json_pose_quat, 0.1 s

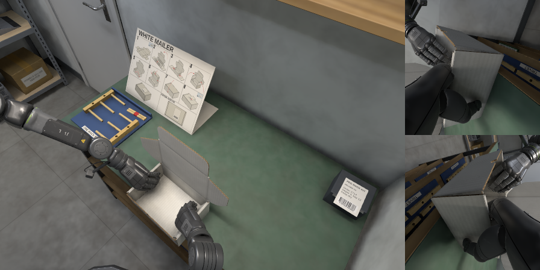R 525 -182 37, 59 6 -81, -9 100 1, 23, tips 16 31 123, 21 72 125, 4 67 125, -12 66 122, -28 68 109. L 531 33 31, 56 -15 -82, 30 95 3, 3, tips 17 -37 123, 25 -57 125, 3 -53 125, -12 -51 120, -28 -51 109. Base. Camera 332 -366 862, 46 38 -81, 64 -77 0
{"right": {"position": [0.525, -0.182, 0.037], "rotation": [0.309, -0.040, 0.950, 0.017], "gripper": 0.023, "thumb": [0.016, 0.031, 0.123], "index": [0.021, 0.072, 0.125], "middle": [0.004, 0.067, 0.125], "ring": [-0.012, 0.066, 0.122], "little": [-0.028, 0.068, 0.109]}, "left": {"position": [0.531, 0.033, 0.031], "rotation": [0.300, 0.149, 0.942, -0.030], "gripper": 0.003, "thumb": [0.017, -0.037, 0.123], "index": [0.025, -0.057, 0.125], "middle": [0.003, -0.053, 0.125], "ring": [-0.012, -0.051, 0.120], "little": [-0.028, -0.051, 0.109]}, "base": [0.000, 0.000, 0.000]}

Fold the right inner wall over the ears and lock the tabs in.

{"right": {"position": [0.525, -0.183, 0.036], "rotation": [0.309, -0.039, 0.950, 0.017], "gripper": 0.006, "thumb": [0.016, 0.039, 0.121], "index": [0.021, 0.067, 0.124], "middle": [0.005, 0.060, 0.124], "ring": [-0.012, 0.063, 0.122], "little": [-0.028, 0.065, 0.109]}, "left": {"position": [0.529, 0.037, 0.019], "rotation": [0.300, 0.156, 0.941, -0.029], "gripper": 0.000, "thumb": [0.020, -0.070, 0.106], "index": [0.020, -0.039, 0.117], "middle": [0.005, -0.042, 0.120], "ring": [-0.012, -0.050, 0.119]}, "base": [0.000, 0.000, -0.001]}
